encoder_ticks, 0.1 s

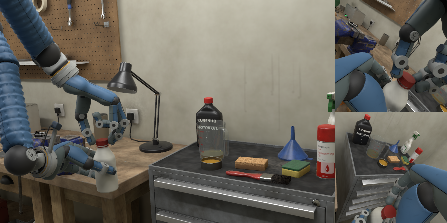R joints 152 -24 23 101 -43 -42 108, 655 -48 188, 0 1 -100, 72 -69 -1, 38, tips 27 43 198, 41 107 199, 11 106 199, -19 65 107. L joints 114 -12 40 118 42 89 47, 658 -47 91, 75 -47 -47, -53 -85 0, 63, tips 27 -29 198, 36 -117 200, 8 -118 200, -22 -113 194. Torso joints 296. Camera -217 -908 490, 81 55 -19, 55 -83 -6
3776,1779,2305,3196,1561,1568,3278,38,27,43,198,41,107,199,11,106,199,-19,65,107,3341,1917,2506,3385,2523,3061,2582,63,27,-29,198,36,-117,200,8,-118,200,-22,-113,194,296

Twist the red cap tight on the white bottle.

3775,1779,2305,3196,1559,1569,3280,38,27,43,198,42,106,199,11,107,199,-19,65,106,3342,1917,2507,3386,2523,3061,2582,48,28,-64,191,37,-98,196,8,-108,197,-21,-108,193,296
